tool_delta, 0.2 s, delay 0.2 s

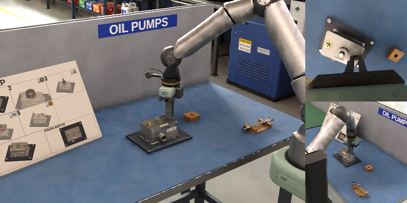R 70 649 1388, 0 100 1, 39 0 92, 12. Base. Camera 734, 0 39 92, 100 -1 0

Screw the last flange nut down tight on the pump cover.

R500500500500500528488 B500500500
